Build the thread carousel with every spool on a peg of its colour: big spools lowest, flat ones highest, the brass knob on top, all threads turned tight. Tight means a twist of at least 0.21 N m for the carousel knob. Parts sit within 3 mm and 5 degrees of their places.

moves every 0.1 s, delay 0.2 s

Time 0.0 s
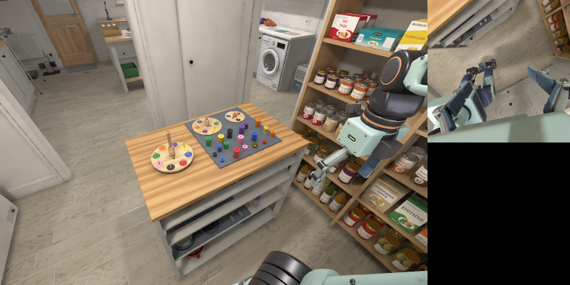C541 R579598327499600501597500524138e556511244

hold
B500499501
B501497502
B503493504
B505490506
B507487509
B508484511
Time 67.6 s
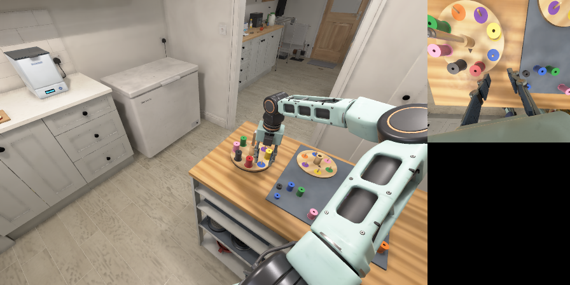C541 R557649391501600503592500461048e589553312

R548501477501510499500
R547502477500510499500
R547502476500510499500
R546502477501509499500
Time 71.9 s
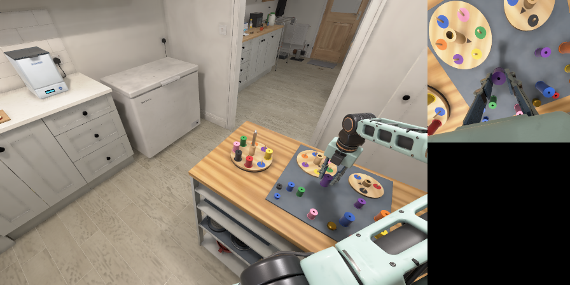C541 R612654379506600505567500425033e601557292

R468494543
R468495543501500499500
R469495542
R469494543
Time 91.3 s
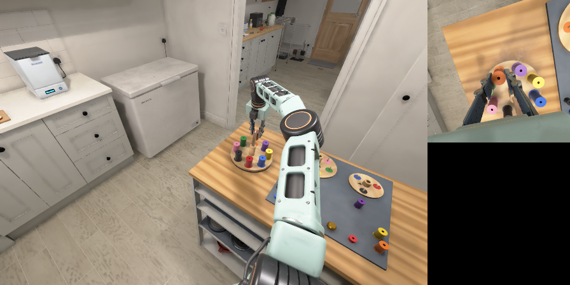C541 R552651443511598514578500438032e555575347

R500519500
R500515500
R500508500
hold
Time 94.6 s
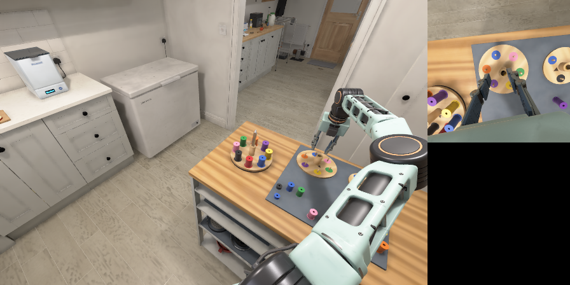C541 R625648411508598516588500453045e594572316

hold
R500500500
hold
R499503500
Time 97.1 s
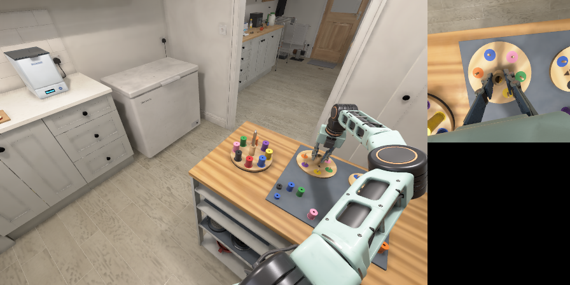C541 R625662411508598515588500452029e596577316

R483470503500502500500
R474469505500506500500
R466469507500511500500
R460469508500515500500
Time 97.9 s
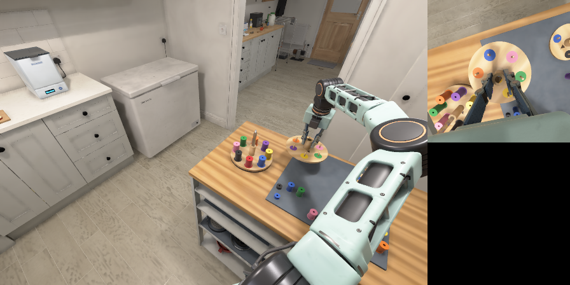C541 R601637415513598513572500430029e586559320

R456469508500523500500
R455468509500522500500
R455469509501521500500
R455470509501520500500
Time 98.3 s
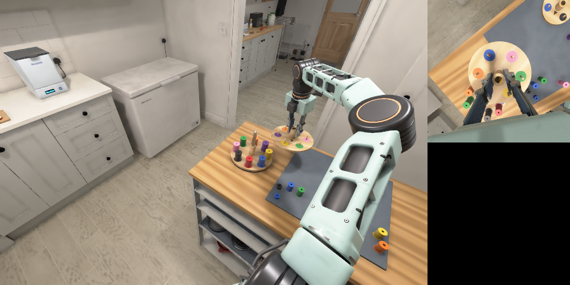C541 R582623419516598507544500410029e573552327

R456474509500516500500
R462486508500511500500
R472499506500507500500
R486510503
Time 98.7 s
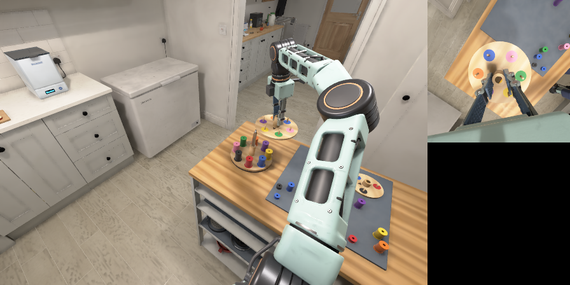C541 R562611423517599503518500402029e560549334

R495515501
R500511500
hold
hold
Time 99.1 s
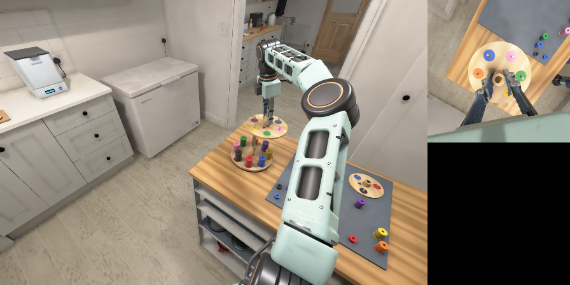C541 R557616424517599502514499401029e559551336

hold
R492499500500501500500
R483500501500502500500
R475503502500502501500
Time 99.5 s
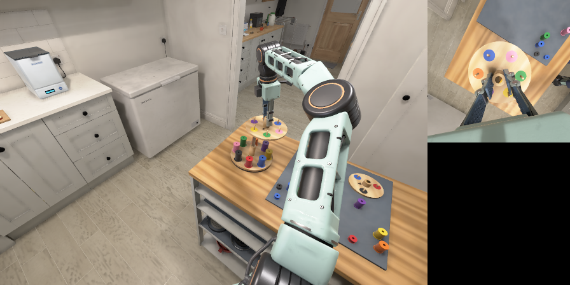C541 R555616424517599502513500401029e558551336

R475507502500502501500
R483512501
R493516500
R500518500
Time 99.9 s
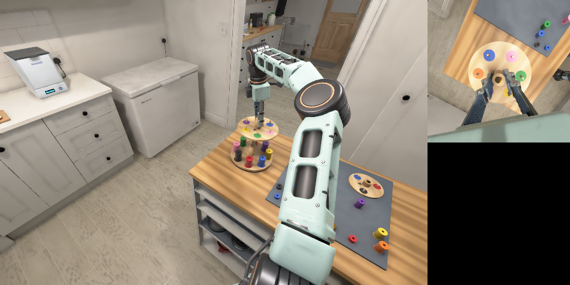C541 R546619425516599501511500401029e555552338

R501520500
R500523500
R500528500
R500530500
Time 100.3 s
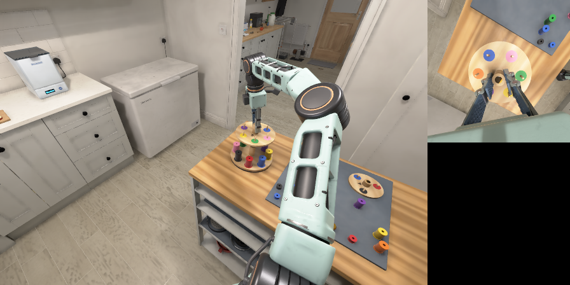C541 R546629425516599501511500401029e557555339

R499530500
R499525500
R499519500
R499510500
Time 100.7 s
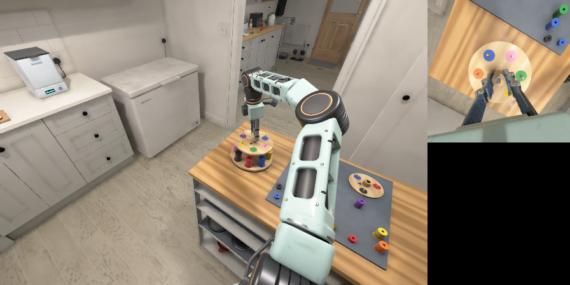C541 R546642425516599501511500401029e559560340

hold
hold
R499500500500500500516
hold
hold
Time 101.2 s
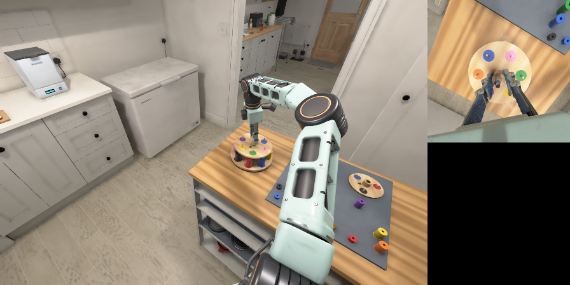C541 R546644425516599501511500401028e559561340

hold
R501498500
R501491500
R500482500
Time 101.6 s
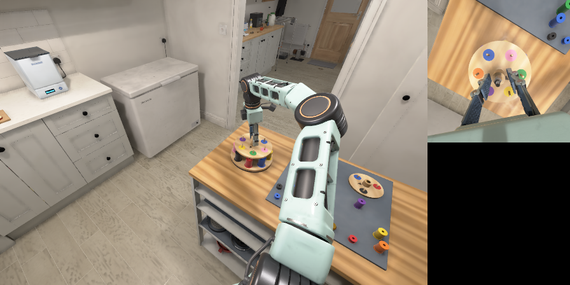C541 R546644425516599501511500401045e559561340

R500471500
R500462500
R501458499
R503461496
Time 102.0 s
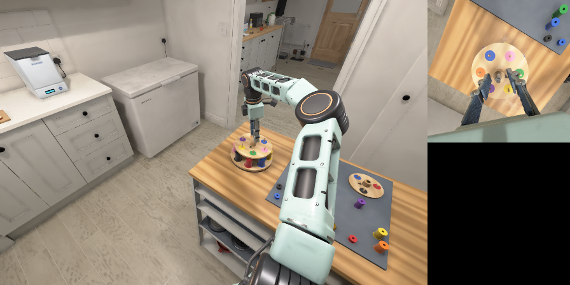C541 R546634425516599501511500401045e558556339

R509473487500501501500
R517488477
R524507468499502502500
R525521463499504504497
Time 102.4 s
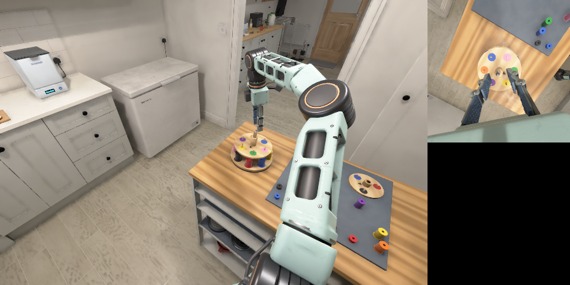C541 R550620419515599502510500401045e561548333

R527529461499505504500
R527530461499504505500
R526530462499504505500
R526529463500505505500
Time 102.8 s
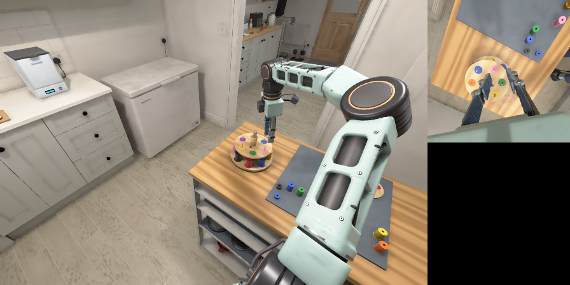C541 R560629405511599501505500400042e577545319

R526529462500505504500
R526530461499505504500
R525529464499504504500
R524528465500503503500
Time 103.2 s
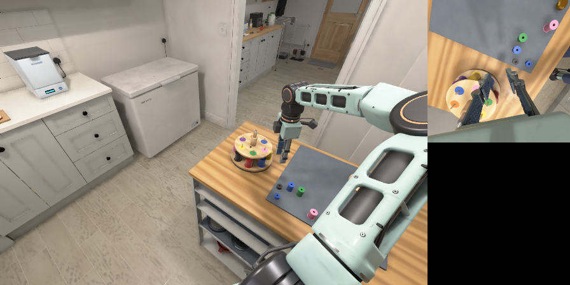C541 R571642388504600500498501400042e588544305

R518520473500502502500
R511512483
R506507493
R502502498
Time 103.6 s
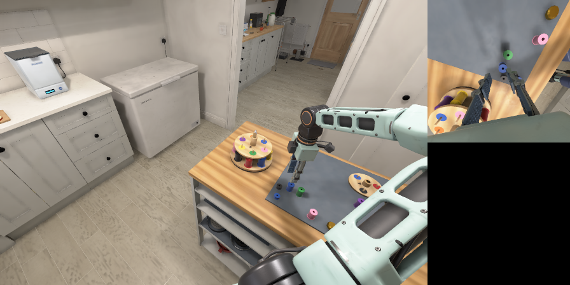C541 R580653375500600501493501400042e594546296

hold
hold
R498504500
R497510499
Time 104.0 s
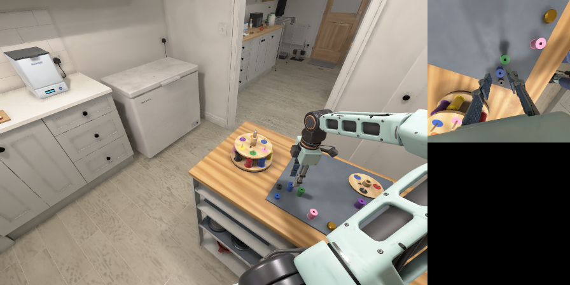C541 R581654374500600500493500400042e594546295

R497518498
R497521498
R499518500
R499513500500500501479
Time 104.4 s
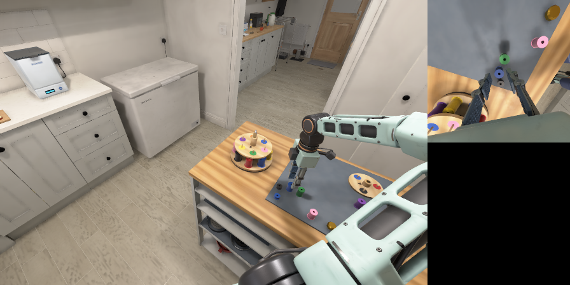C541 R580659373500600500493500400042e595549297

R500507500
R501503500
hold
R500501500
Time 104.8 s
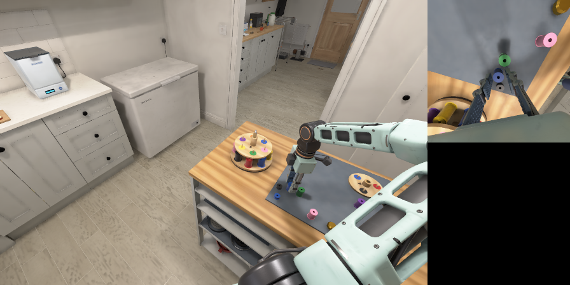C541 R580664373500600500493500400026e596551298

hold
R500501500500500500495
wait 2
R500493500
R500484502
R496477511
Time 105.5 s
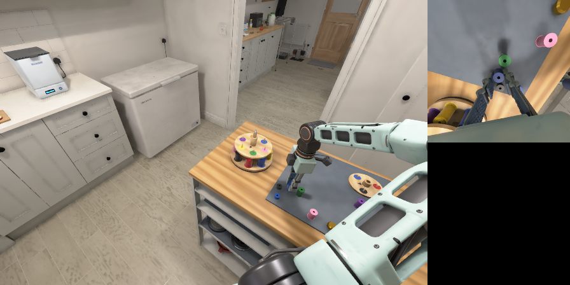C541 R580664373500600500493500400025e596550298

R492474522500499500500
R488475534500498499500
R486476542500497499500
R483476547500495500500
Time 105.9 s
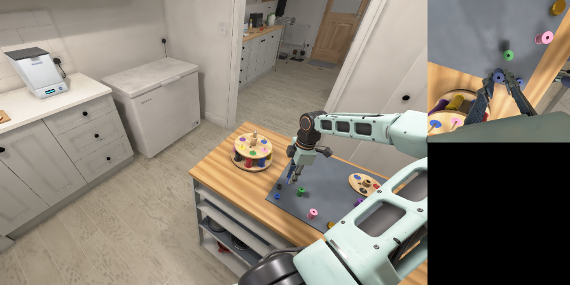C541 R578654380500600500494500400025e592548303

R483478547500495500500
R484479547501495500500
R484479547501495499500
R484478549501495499500
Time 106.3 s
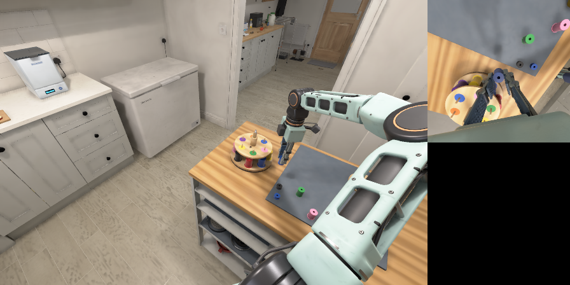C541 R570643400499600499501499400025e583553318

R483479549501495499500
R485484545501496500500
R487490539501497499500
R493500524501499499500
